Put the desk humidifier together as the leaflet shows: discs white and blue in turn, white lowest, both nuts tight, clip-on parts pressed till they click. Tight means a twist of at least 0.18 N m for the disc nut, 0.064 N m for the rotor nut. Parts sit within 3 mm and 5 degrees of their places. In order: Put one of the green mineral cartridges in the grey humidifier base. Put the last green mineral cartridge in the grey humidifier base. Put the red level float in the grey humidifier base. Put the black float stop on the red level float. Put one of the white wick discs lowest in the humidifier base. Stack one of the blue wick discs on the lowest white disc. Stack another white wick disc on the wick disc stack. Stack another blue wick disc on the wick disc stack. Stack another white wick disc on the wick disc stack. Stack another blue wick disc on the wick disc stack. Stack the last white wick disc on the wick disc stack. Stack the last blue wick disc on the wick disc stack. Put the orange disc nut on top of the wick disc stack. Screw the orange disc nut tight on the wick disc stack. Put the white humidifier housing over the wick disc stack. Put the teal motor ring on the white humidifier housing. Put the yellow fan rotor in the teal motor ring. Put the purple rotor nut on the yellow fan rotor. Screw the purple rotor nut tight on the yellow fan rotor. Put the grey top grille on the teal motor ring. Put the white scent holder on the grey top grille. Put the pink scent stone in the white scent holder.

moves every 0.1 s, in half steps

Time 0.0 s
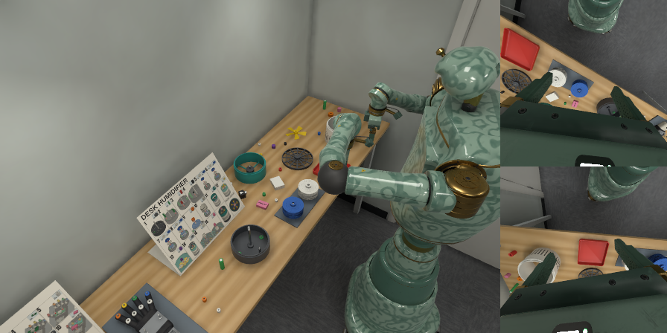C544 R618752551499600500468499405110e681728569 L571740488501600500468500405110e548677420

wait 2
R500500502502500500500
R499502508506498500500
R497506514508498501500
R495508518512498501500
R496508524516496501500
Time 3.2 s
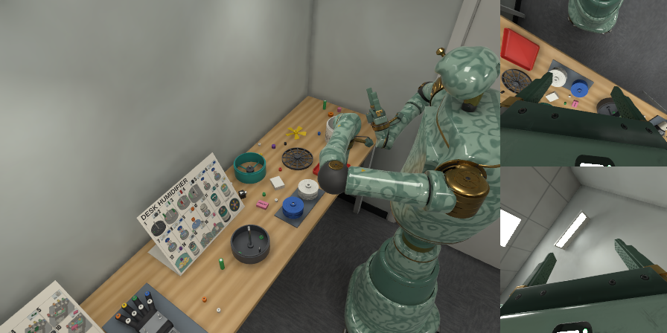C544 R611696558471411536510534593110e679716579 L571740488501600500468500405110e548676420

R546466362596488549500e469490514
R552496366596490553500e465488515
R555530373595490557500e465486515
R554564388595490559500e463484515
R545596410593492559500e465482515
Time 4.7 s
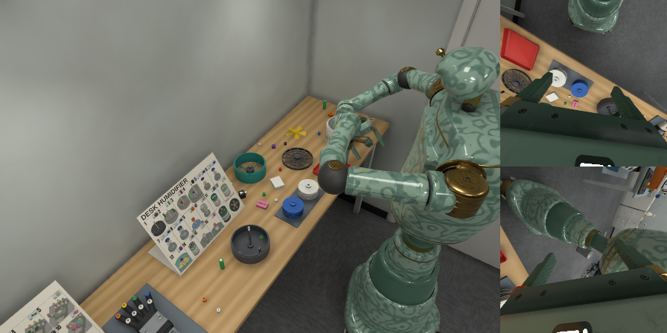C544 R618764540547560435572431489110e657702588 L571740488501600500468500405110e548677420

R436546637563486537500
R438526635559486532500
R440510631554486528500
R443496625552486526500
R449486616548488522500
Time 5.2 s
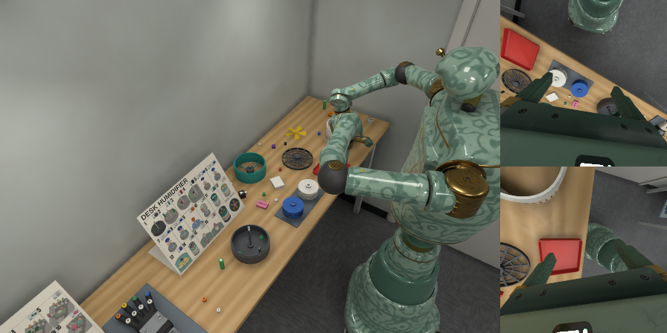C544 R601774576528594483591468472110e653697590 L571740488501600500468500405110e548677420

R454478604544490519500
R461474591539490515500
R468472579533492514500
R471472568529492510500
R478474556525494508500
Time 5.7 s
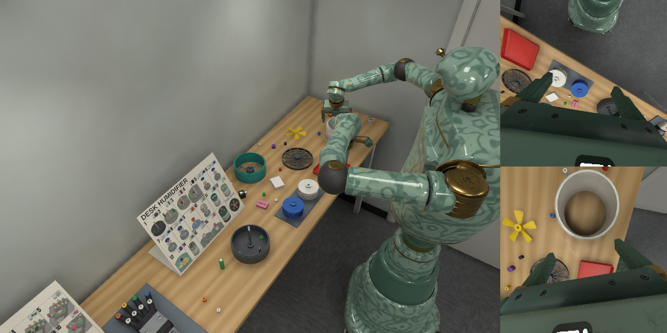C544 R589767603513597522596493474110e652693590 L571740488501600500468500405110e548677420

R483476541519496507500
R488482529512498505500
R491488517508498503500
R496494506
hold
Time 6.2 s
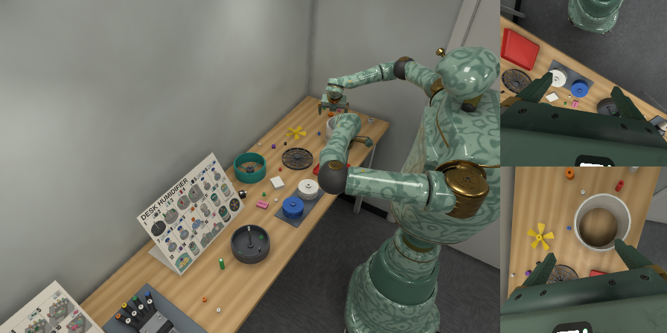C544 R586763611508594533597500476110e652692590 L571740488501600500468500405110e548677420

R502500500
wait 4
R502498498
hold
hold
hold
B500497502
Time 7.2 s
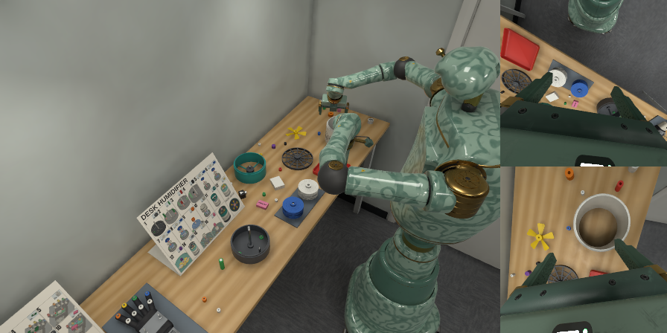C544 R587763611508594533597500476110e652692591 L571740488501600500468500405110e548677420

B501491508
B503482516
B504474524
R500502504500500500500 B505466531
B506460536
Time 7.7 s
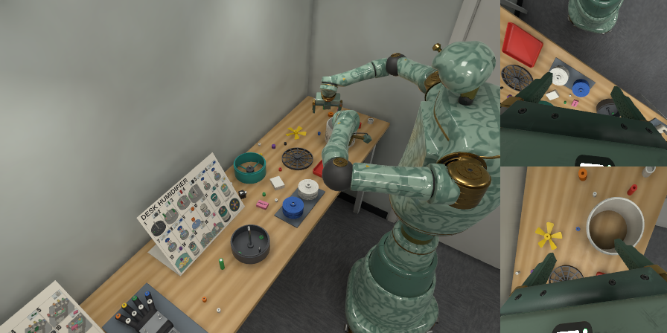C544 R579763616506594533598500482110e644692601 L570740492501600500473500404110e552677424

R500500500 L502498500 B508454541
B508451544
B508449546
B508450545
B508452543
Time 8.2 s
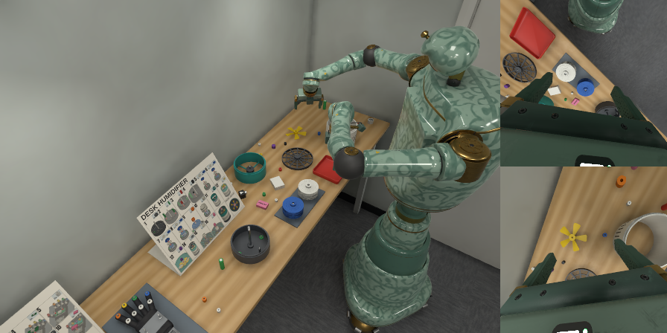C544 R556763629500594534600500499110e624692624 L569740506501600500491500400110e562677434

B508456539
B506461535
B505468529
B504476522
B502484514
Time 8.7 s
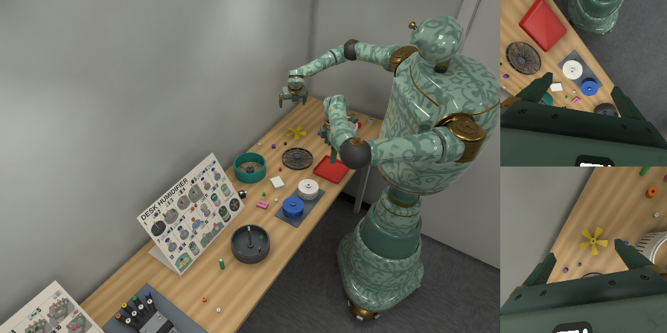C544 R538763636496594534599500511110e606692639 L565740515501600500503500400110e567677443

hold
hold
hold
hold
hold
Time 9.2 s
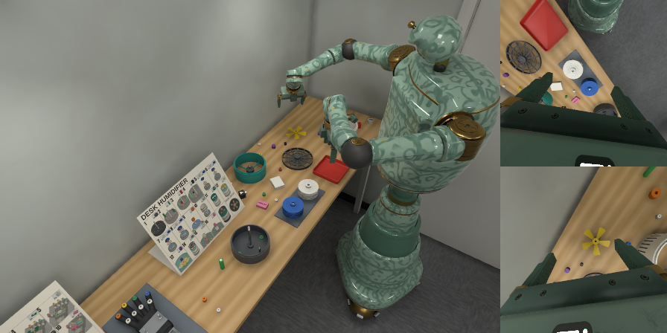C544 R537763636496594534599500512110e605692640 L565740516501600500504500400110e568677444

hold
hold
hold
R513502513500498500460
R528506530500492500460
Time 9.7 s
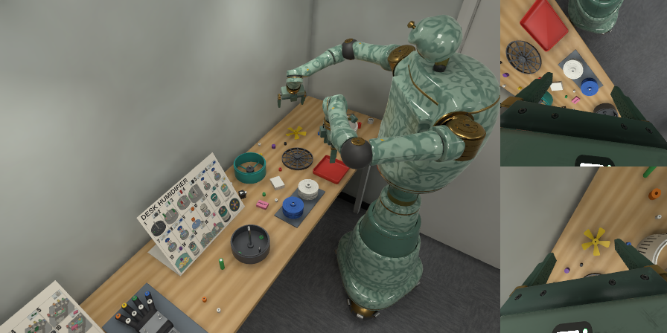C544 R537763637496594534599500513105e606692641 L565740516501600500504500400110e568677444

R550510550500486500460
R569514567500478500464
R580518582500470500500
R587522590500464500500
R591524591500460498500
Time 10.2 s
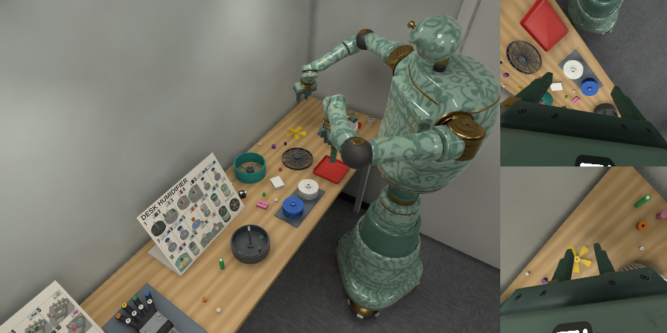C544 R555768656488594532594500535038e625684649 L565740516501600500504500400110e568677444

R591526591500456498500
R589528589498456500500
R589532589498458500500
R587536588500460500500
R584540582500462500500
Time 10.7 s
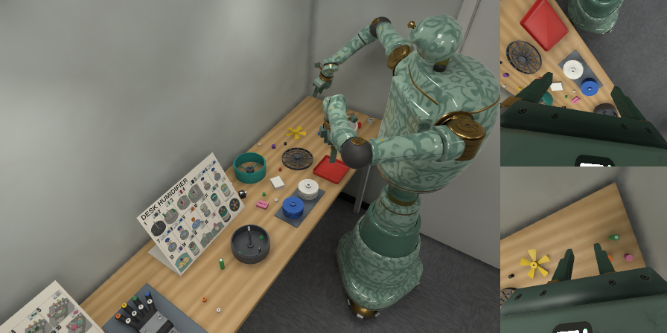C544 R579777679477594525573500568038e639673651 L565740516501600500504500400110e568677444

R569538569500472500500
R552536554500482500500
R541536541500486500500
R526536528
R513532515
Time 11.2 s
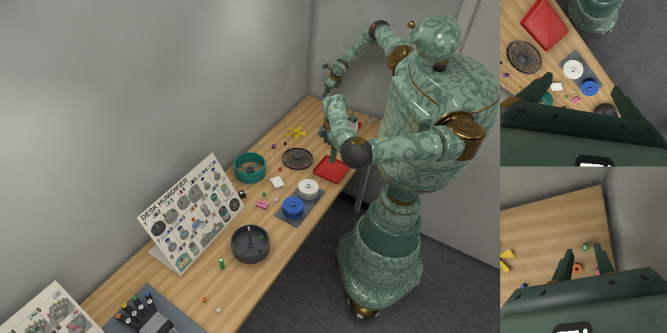C544 R593788693473594520561500579038e638678651 L565740516501600500504500400110e568677444

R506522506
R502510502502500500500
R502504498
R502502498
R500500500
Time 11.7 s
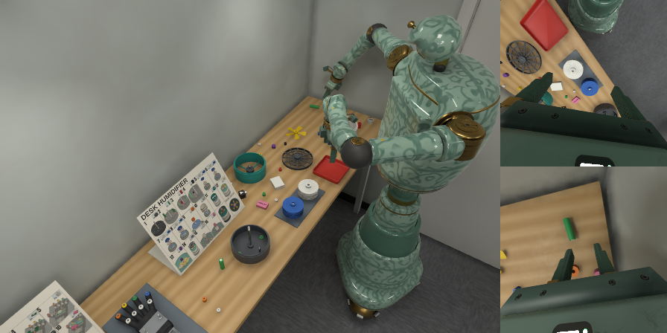C544 R594791694473594521561500579038e636680651 L565740516501600500504500400110e568677444

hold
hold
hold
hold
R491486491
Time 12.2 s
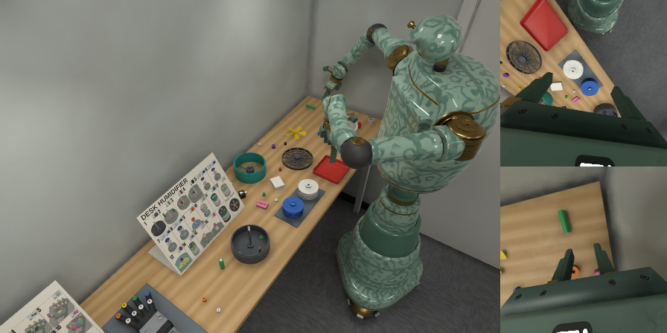C544 R593791694473594521561500579038e636680651 L565740516501600500504500400110e568677444

R480474479
R463472461498500500500
R446474444
R430476429
R417472416
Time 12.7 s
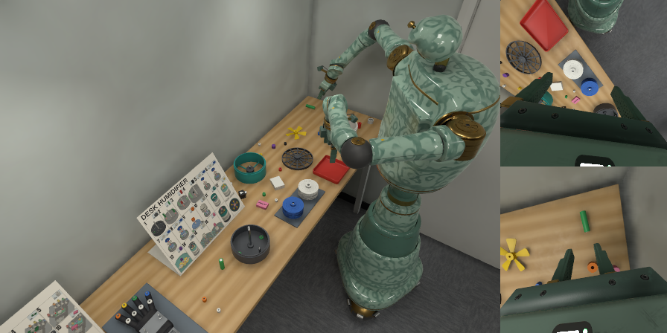C544 R584785684473594520561500579038e637676651 L565740516501600500504500400110e568677444

R411470409
R408468405500502502500
R408468405
R409466407
R411464407
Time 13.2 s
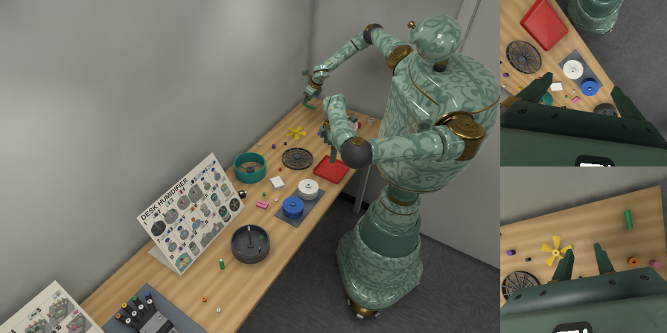C544 R558775657473594521561500579038e631681650 L565740516501600500504500400110e568676444

R411460407
R413458408e432526481
R411454409
R409450409
R415450410
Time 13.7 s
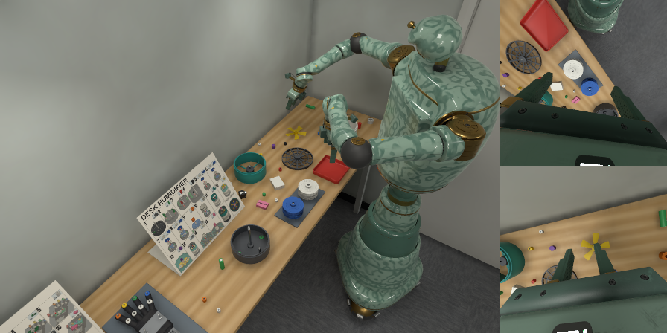C544 R534764633473594520561500579038e613688645 L565740516501600500504500400110e568676444

R419448416
R428450425
R443462442
R463474459
R480488477
